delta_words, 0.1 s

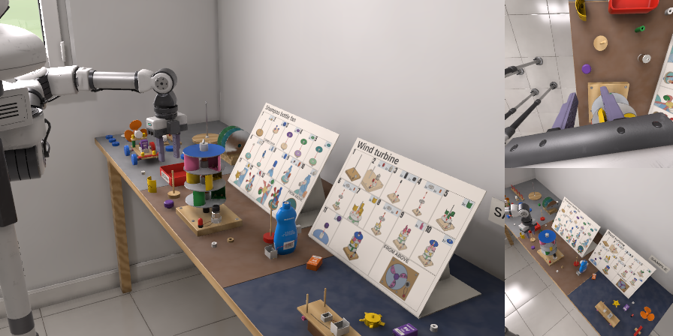R -249 525 1498, 1 100 0, 77 0 64, 40. Base. Camera 698, 0 35 94, 100 0 0

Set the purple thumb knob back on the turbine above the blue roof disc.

R left 7 down 54 away 4 ccw 2 open 3 B500500500
